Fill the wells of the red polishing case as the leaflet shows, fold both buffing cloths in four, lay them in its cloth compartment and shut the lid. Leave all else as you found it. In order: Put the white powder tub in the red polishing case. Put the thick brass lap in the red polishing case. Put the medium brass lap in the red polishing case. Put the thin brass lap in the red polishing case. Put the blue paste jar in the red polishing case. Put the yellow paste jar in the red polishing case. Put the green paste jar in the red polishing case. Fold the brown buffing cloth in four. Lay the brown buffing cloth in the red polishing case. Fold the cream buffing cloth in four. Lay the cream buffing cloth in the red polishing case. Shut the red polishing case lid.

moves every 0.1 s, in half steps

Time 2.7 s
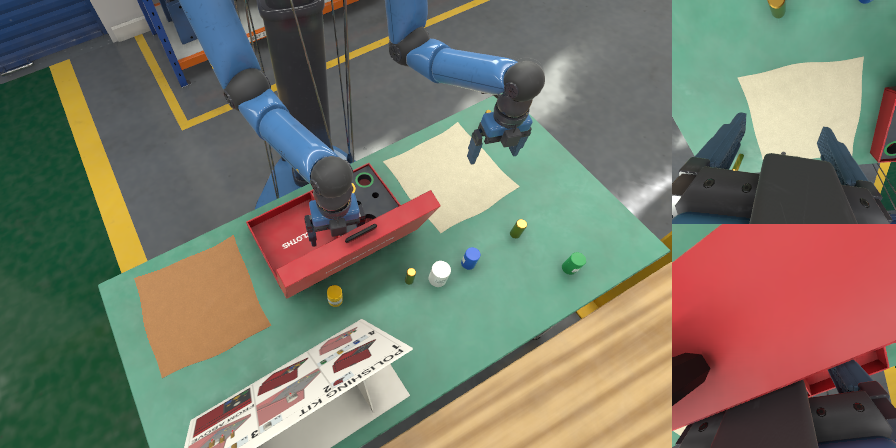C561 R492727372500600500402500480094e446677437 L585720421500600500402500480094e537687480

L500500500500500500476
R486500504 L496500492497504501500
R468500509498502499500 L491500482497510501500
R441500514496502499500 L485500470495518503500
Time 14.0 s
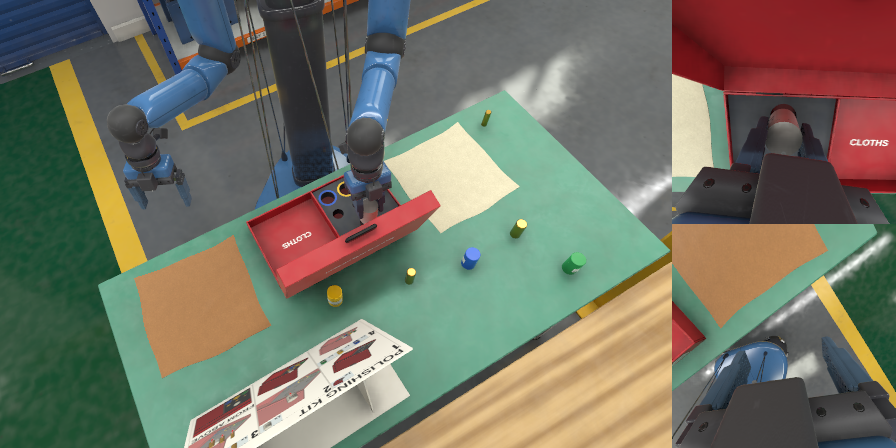C561 R391727396501598481400500495094e422689478 L512735393506599484407500464041e523688480

L500502500
L501506498
L501508496
L501510496
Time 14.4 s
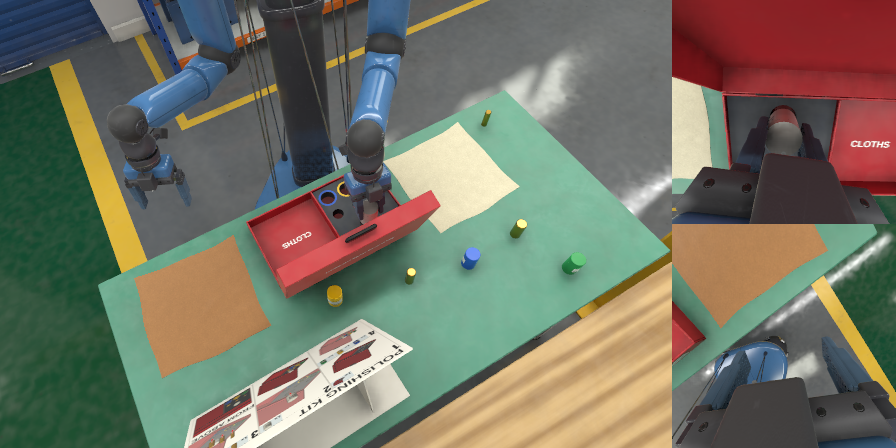C561 R391727396501598481400500495094e422689478 L512736393506599484407500464041e523688480

L501510498
L500510500
L499510502
L499510502
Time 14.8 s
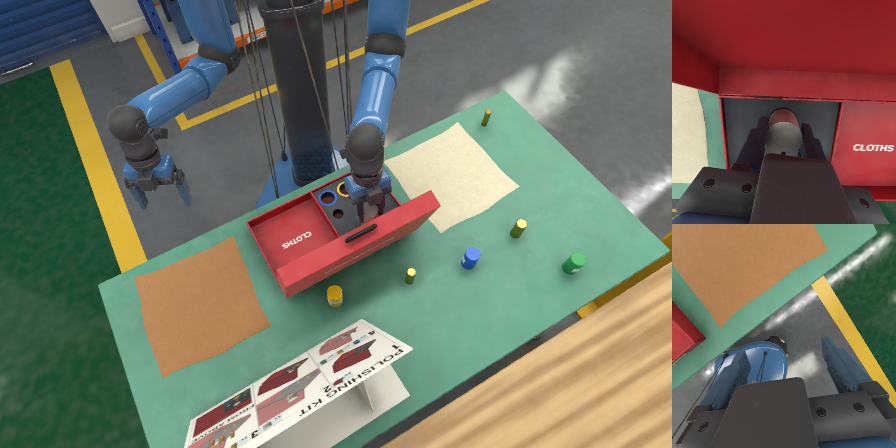C561 R391727396501598481400500495094e422689478 L512739392506599484407500464041e523688480

L500510500
L500510500
L500510500
L500510500
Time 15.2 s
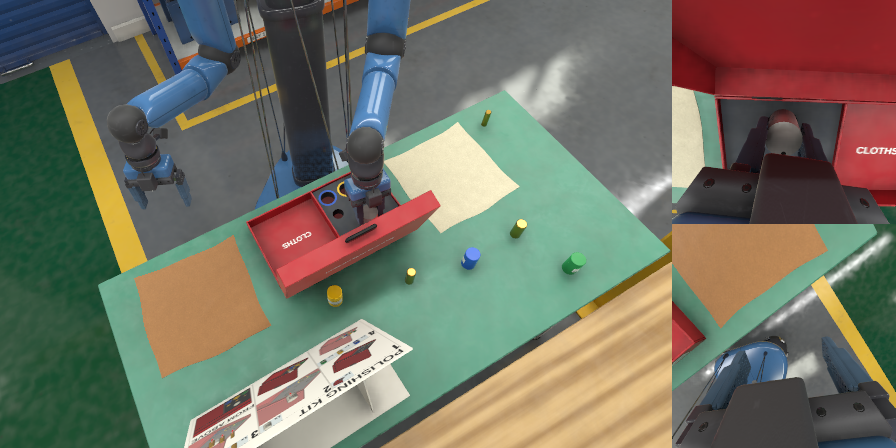C561 R391727396501598481400500495094e422689478 L512741392506599484407500464041e523688480

L500510500
L500508500
L500508500
L500508500
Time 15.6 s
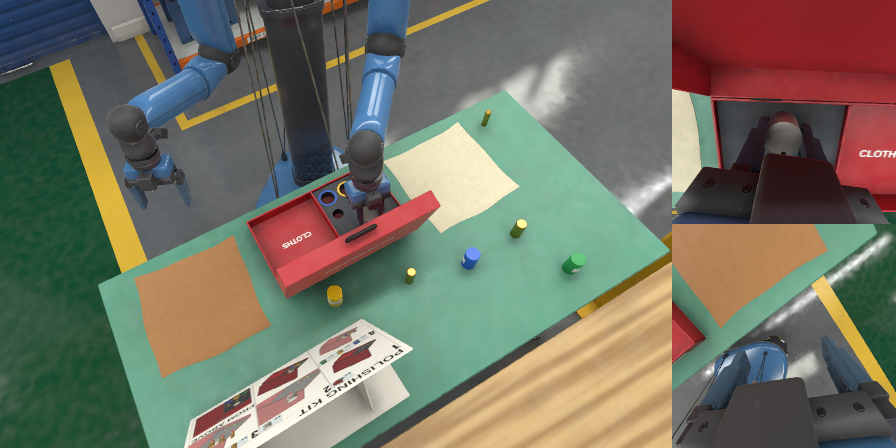C561 R391727396501598481400500495094e422689478 L512744392506599484407500464041e523688480

hold
L500504500
L500504500500500500500
hold
L500500500
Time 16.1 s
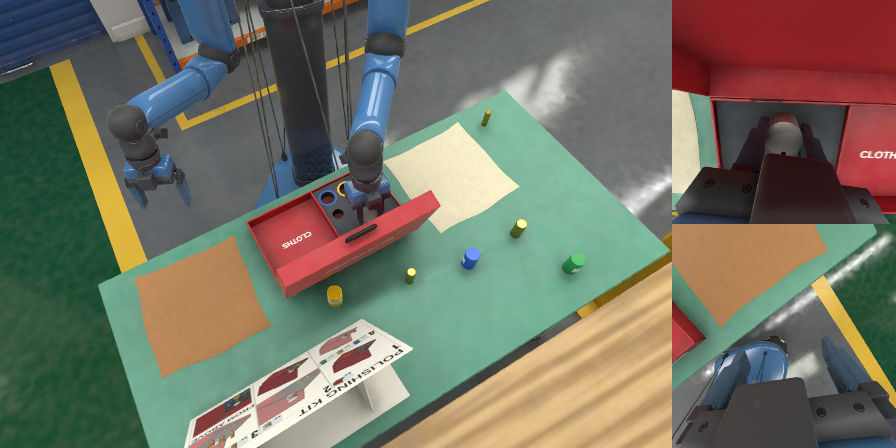C561 R391727396501598481400500495094e422689478 L512744392506599484407500464041e523688480

hold
hold
hold
L500498500
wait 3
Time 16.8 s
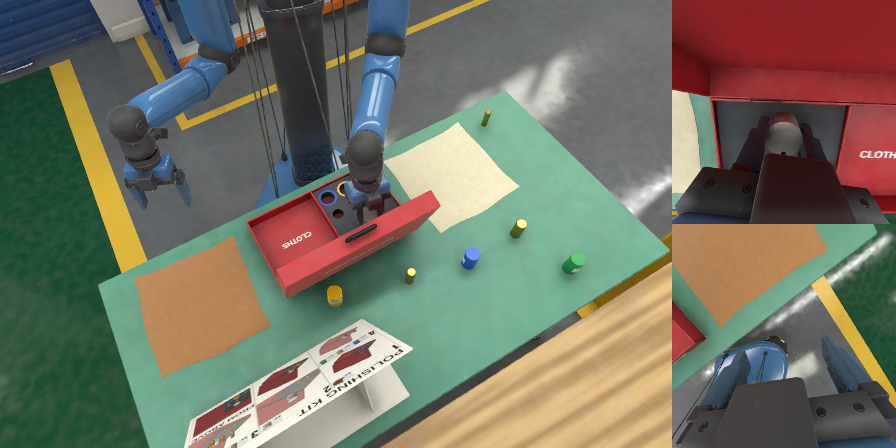C561 R391727396501598481400500495094e422689478 L512744392506599484407500464041e523688480

L500500500500500500510
hold
hold
hold
L500498500
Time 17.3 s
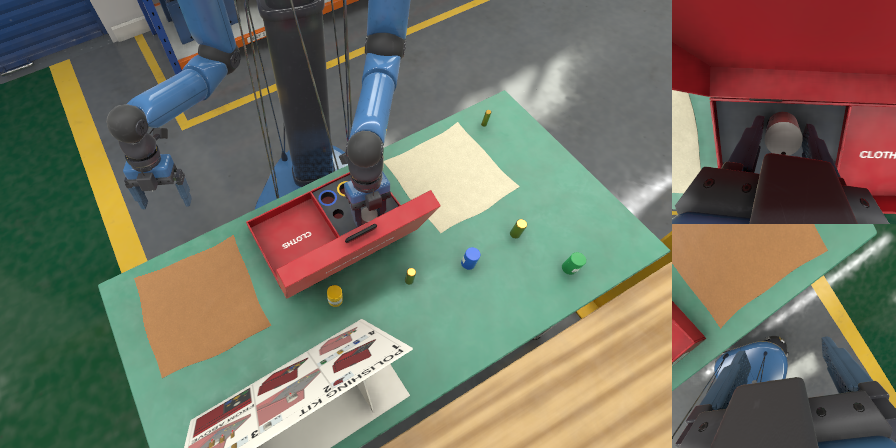C561 R391727396501598481400500495094e422689478 L512744392506599484407500464051e523688480

L500486500
L501470503500500500503
L505452504
L513440506
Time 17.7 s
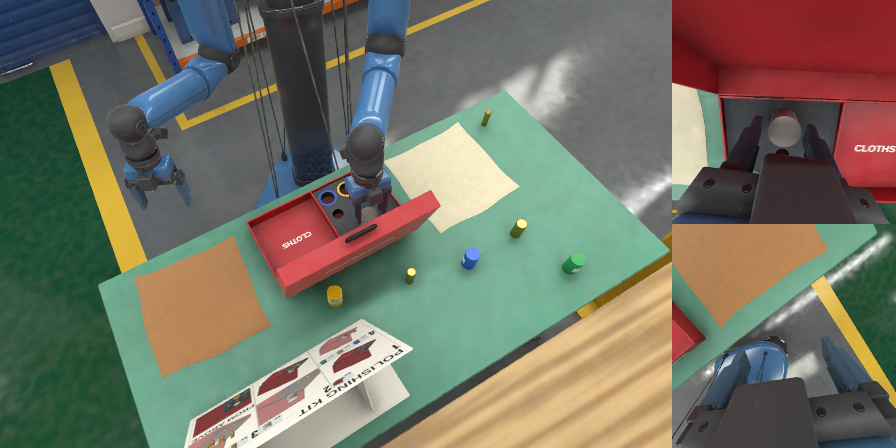C561 R391727396501598481400500495094e422689478 L512737393506599484407500464054e523688480

L540454519
L574478537500498500500
L593490543
L596494540
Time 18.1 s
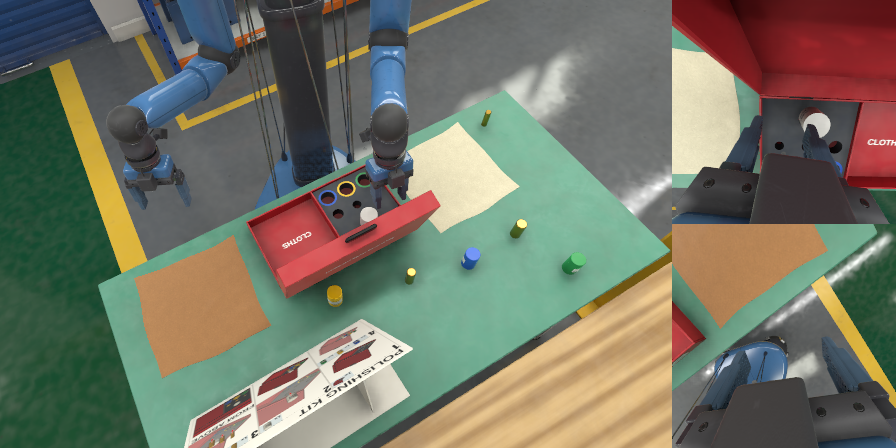C561 R391727396501598481400500495094e422689478 L526730399506599484407499464054e525689487

L598496529501496498500
L601498518501494498500
L604500504501496498500
L605502494501496498500
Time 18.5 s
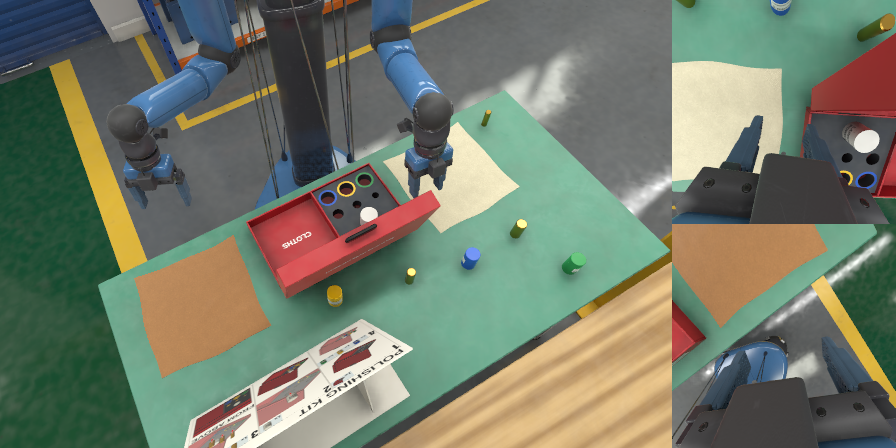C561 R391727396501598481400500495094e422689478 L548730404506599484408499461054e527689489

L604504483501494498500
L603506474501492498500
L600506465501494498500
L598506462499494497500
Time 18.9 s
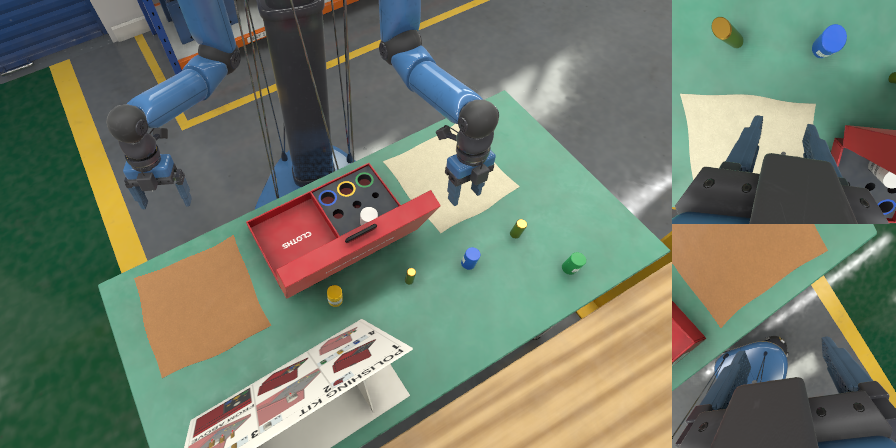C561 R391727396501598481400500495094e422689478 L571731399507599485410500457054e533687479

L597506460498494499500
L597506460500494500500
L595506461
L588506463499496497500
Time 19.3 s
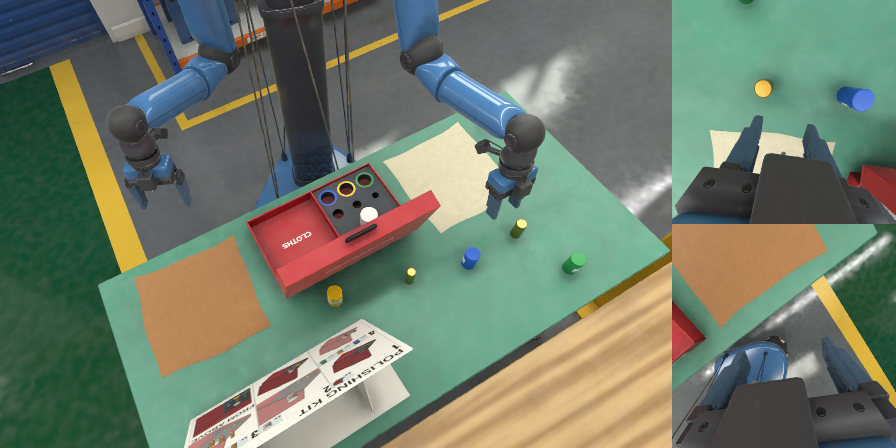C561 R391727396501598481400500495094e422689478 L592733390507599485411499453054e544682466

L568502472499496497500
L544500481
L523500488
hold
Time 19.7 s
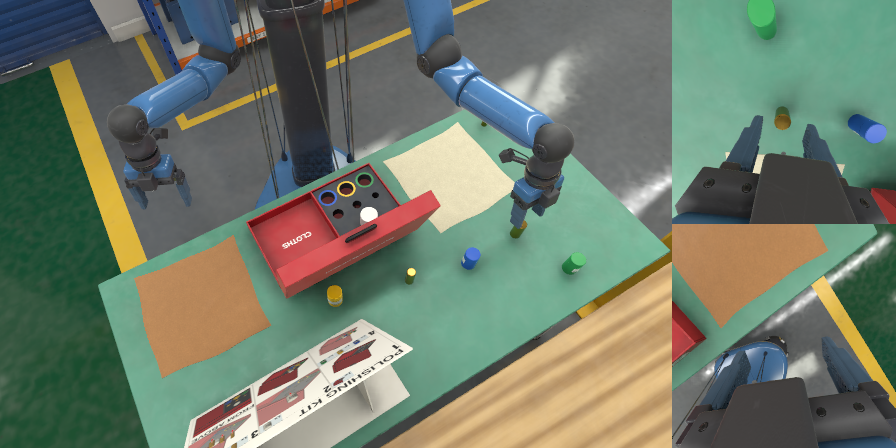C561 R391727396501598481400500495094e422689478 L603733386508599485412500452054e551678459

hold
L500498500500498500500
L500500500
hold
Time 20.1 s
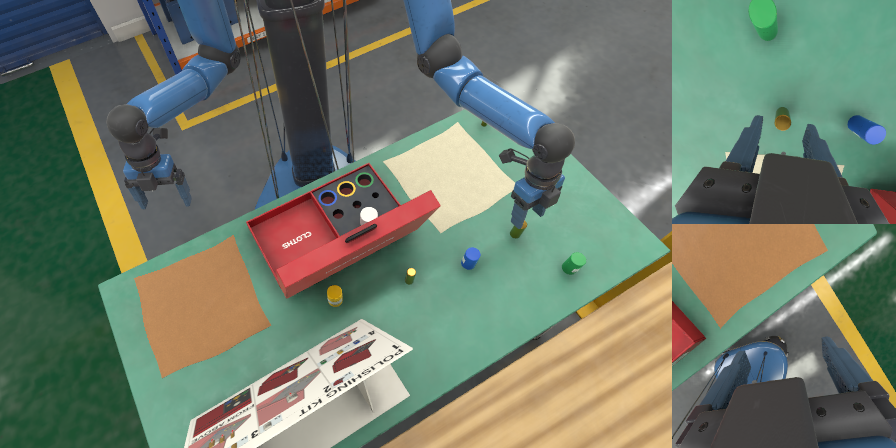C561 R391727396501598481400500495094e422689478 L603733385508598485413500451054e551678459

hold
L500512500
L500528500
L500538500
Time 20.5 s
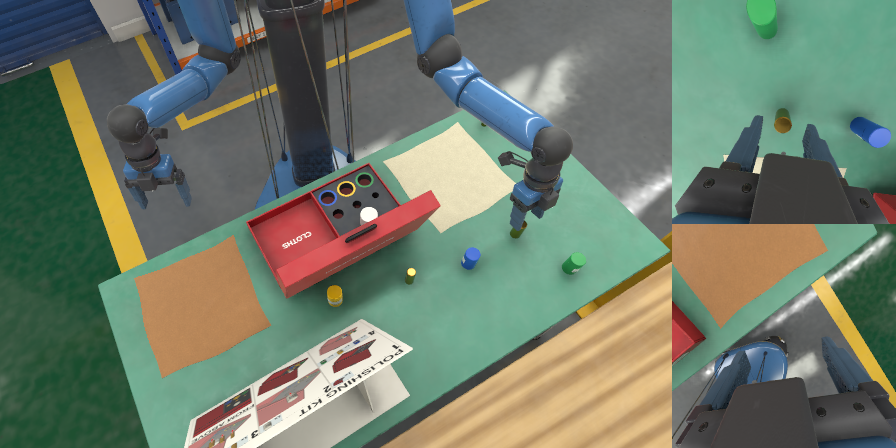C561 R391727396501598481400500495094e422689478 L603736385508599485413500451054e551678459

L500542500
L500538500
L500530500
L500518500
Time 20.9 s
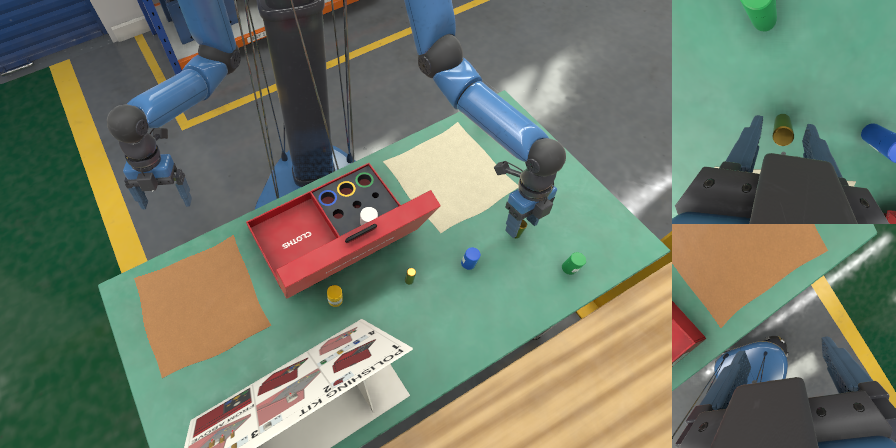C561 R391727396501598481400500495094e422689478 L603745385508599485413500451054e551677458

hold
hold
L500500500500502500460
L500500500
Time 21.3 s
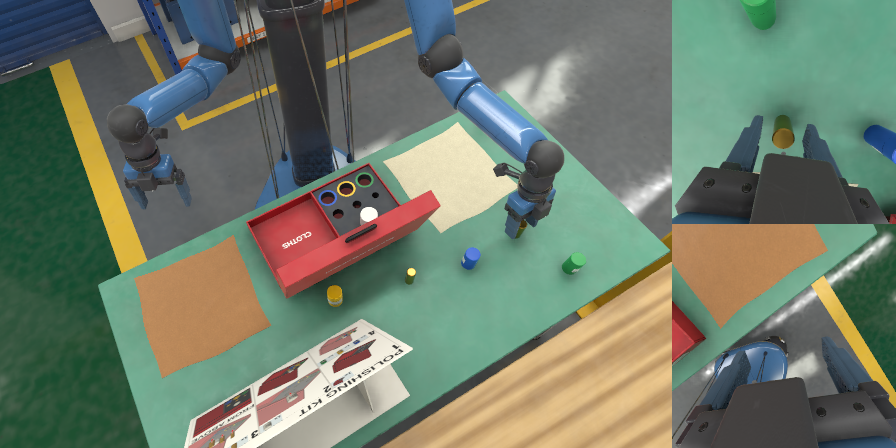C561 R391727396501598481400500495094e422689478 L603746385508599485412500452054e552677458

hold
hold
hold
hold
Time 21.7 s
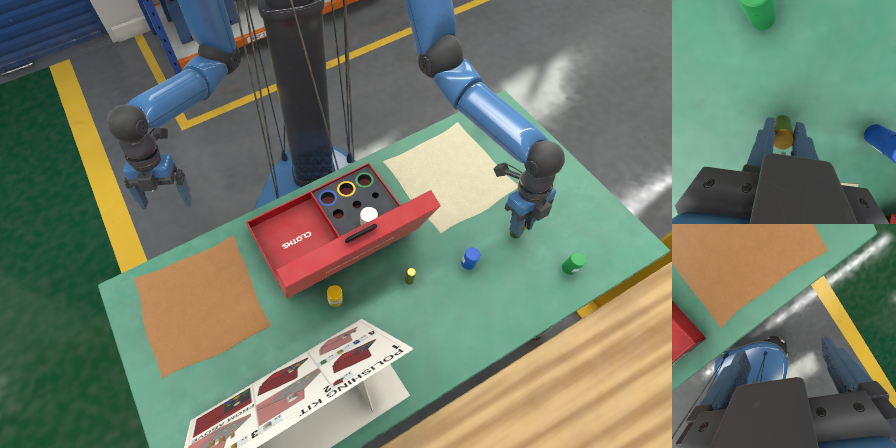C561 R391727396501598481400500495094e422689478 L603746385508599485412500452025e552677458

hold
hold
L499480502
L497456501
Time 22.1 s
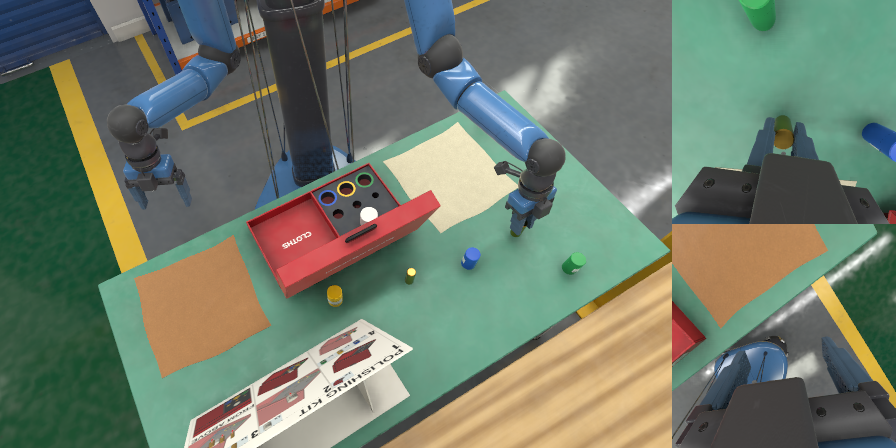C561 R391727396501598481400500495094e422689478 L603743385508599485412500452025e551677459

L491430501
L477416505
L447430514
L417456522500502500500
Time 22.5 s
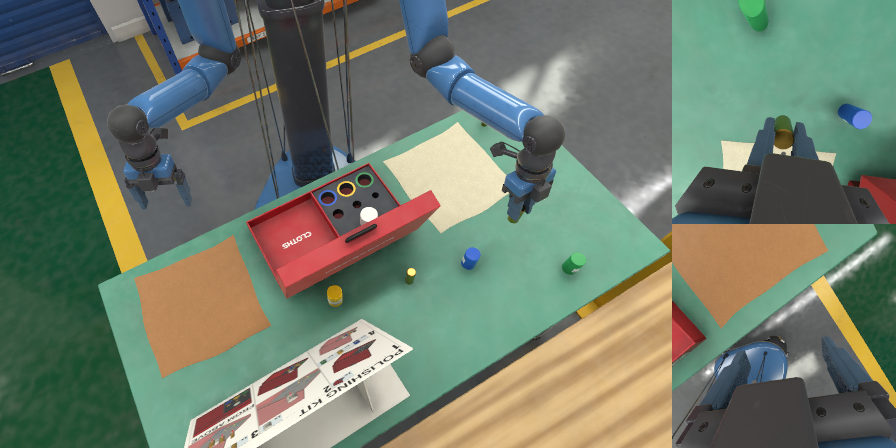C561 R391727396501598481400500495094e422689478 L595728388508598485412500452025e547680462

L403478526500504500500
L398492528500504500500
L397498527500504500500
L397500526502504501500
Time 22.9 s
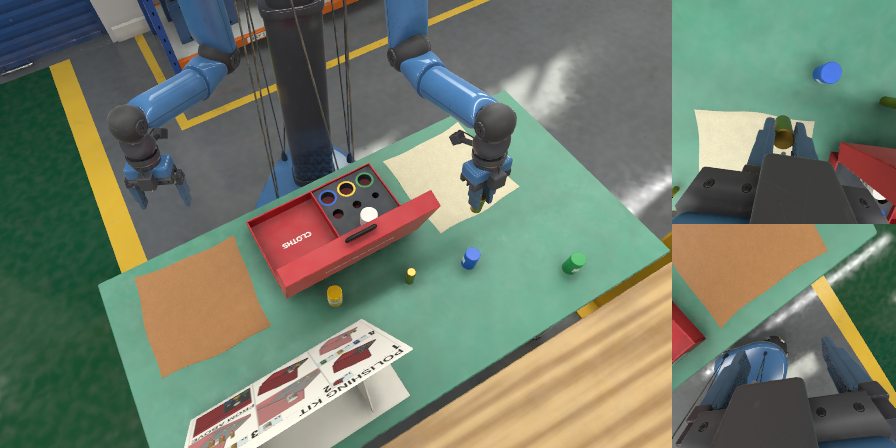C561 R391727396501598481400500495094e422689478 L572726393509598484411501455025e536685472

L397500526502504501500
L397498526499504502500
L395498525499504502500
L394496522
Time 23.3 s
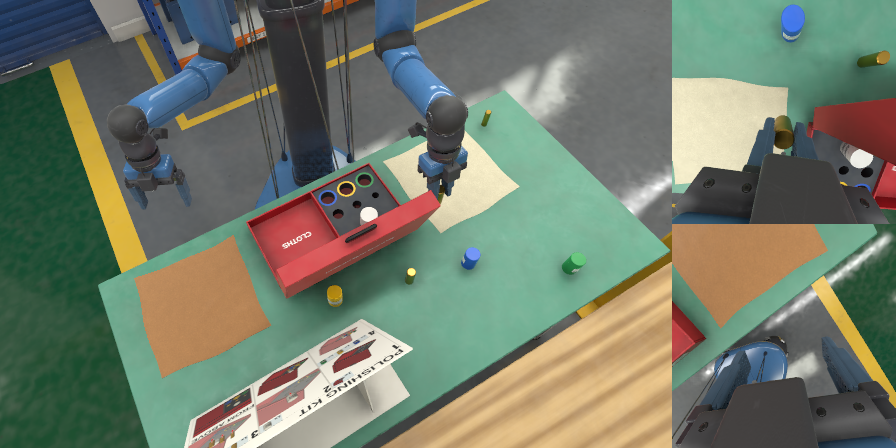C561 R391727396501598481400500495094e422689478 L550726399508598484410501457025e529688482

L395494521500504500500
L395494519
L395494514501504503500
L394496508501504503500
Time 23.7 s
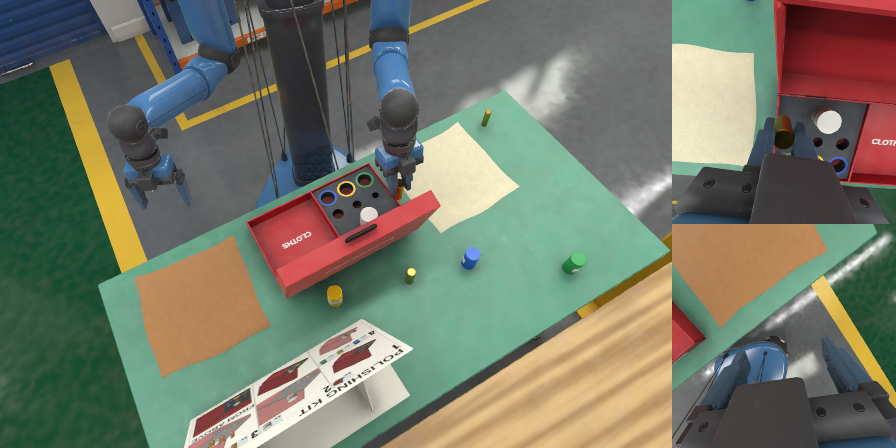C561 R391727396501598481400500495094e422689478 L526725402508598484409501460025e525689488

L395498500499504502500
L395502493499504502500
L395506487
L399510482500504500500
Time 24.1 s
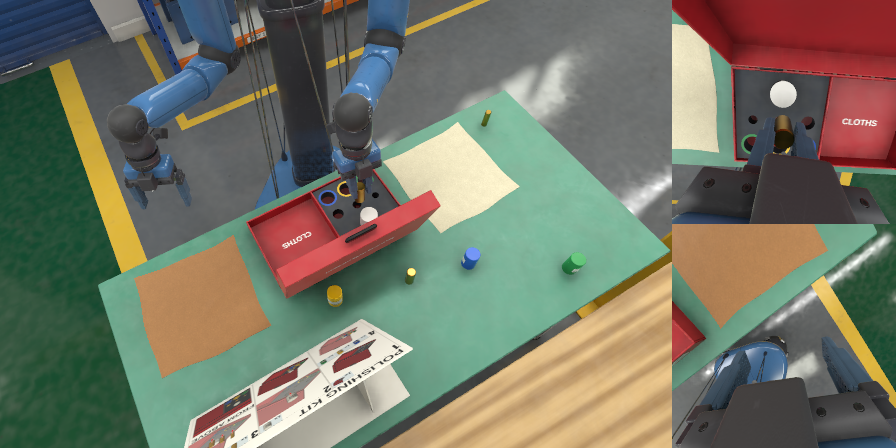C561 R391727396501598481400500495094e422689478 L504726400507598484408501461025e523688485

L417524484
L441538487
L468540494
L488534498
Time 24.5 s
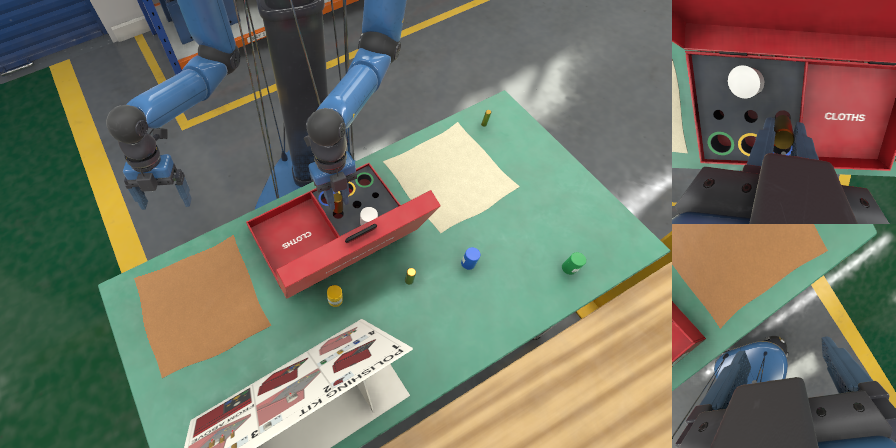C561 R391727396501598481400500495094e422689478 L493734398507598484407501463025e520688480

L500520500
hold
hold
hold
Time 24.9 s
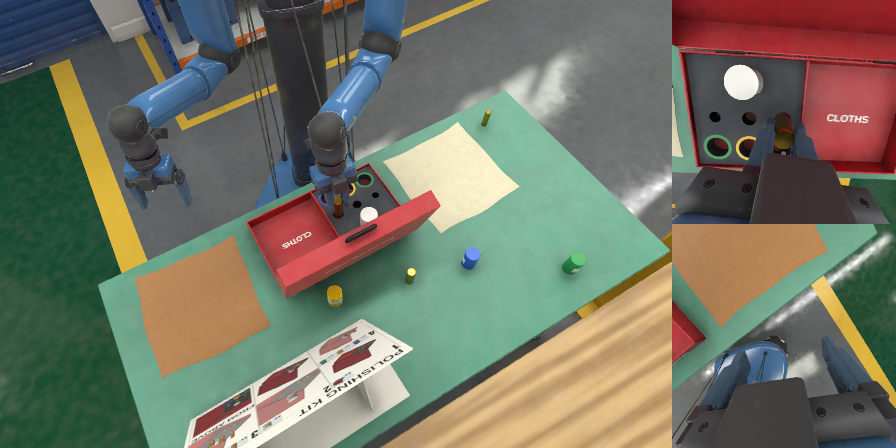C561 R391727396501598481400500495094e422689478 L493736398507598484407500463025e520688481

hold
L497502501
L497508501
L499510502
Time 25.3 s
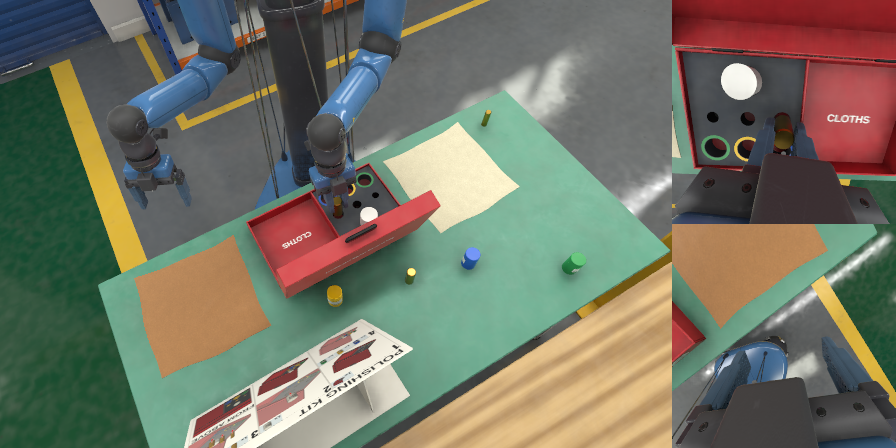C561 R391727396501598481400500495094e422689478 L493737398507598484407501463025e520688481

L499508502
L500508500
L500510500
L500510500
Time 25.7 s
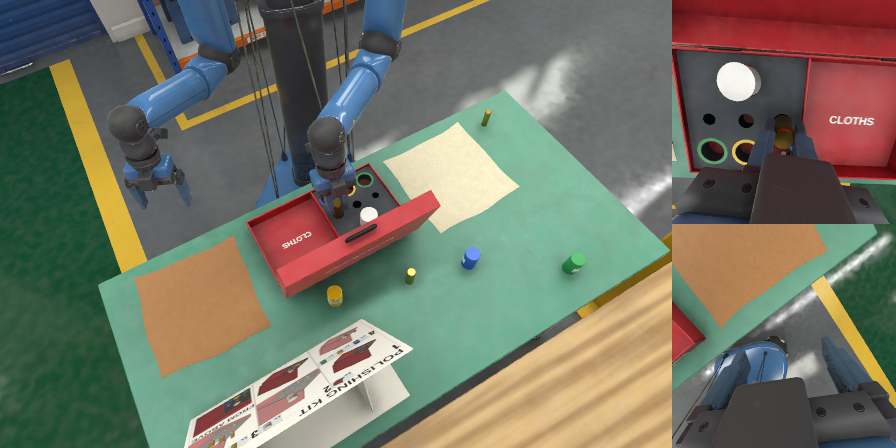C561 R391727396501598481400500495094e422689478 L493740398507598484407501463025e520688481

L500508500
L500508500
L499510502
L499510502
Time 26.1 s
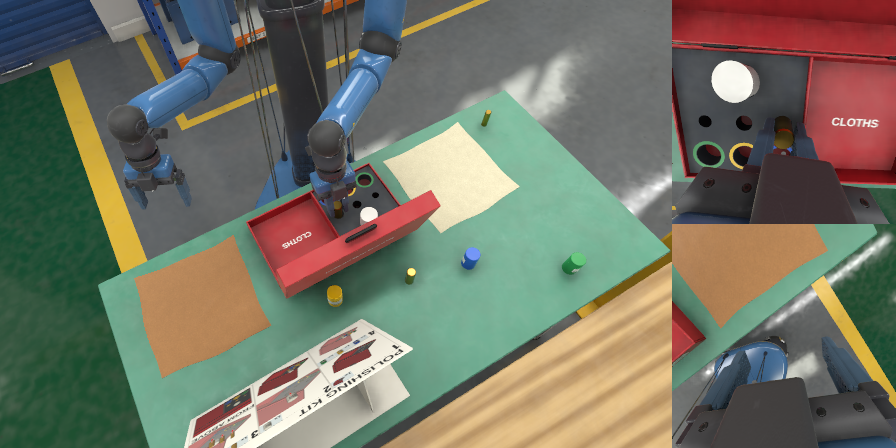C561 R391727396501598481400500495094e422689478 L493742398507598484407501463025e520688481

L500508500
L500508500
L500508500
hold
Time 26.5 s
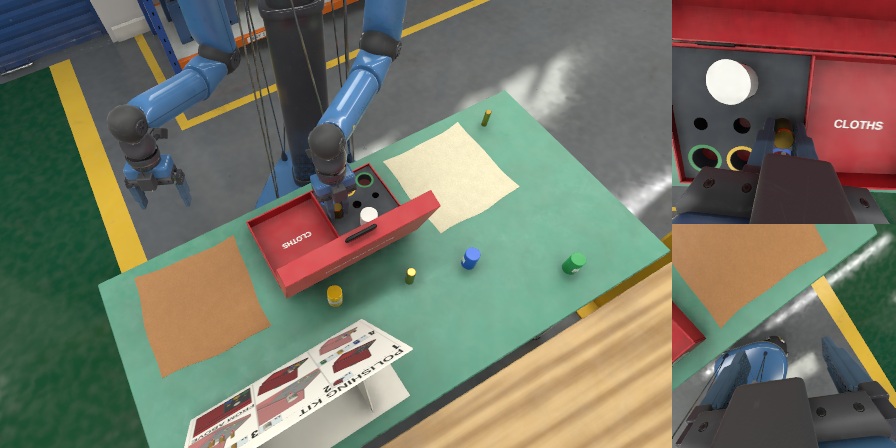C561 R391727396501598481400500495094e422689478 L493744398507598484407501463025e520688481

L500500500
hold
hold
L500500500500500500510
L500500500500500500509
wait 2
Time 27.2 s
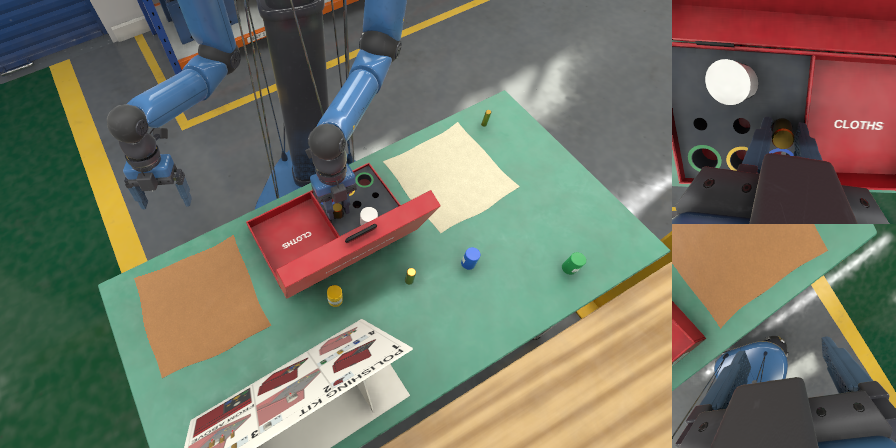C561 R391727396501598481400500495094e422689478 L493744398507598484407500463034e520688481

hold
hold
L499492502
L499474502
L504458501500502500515
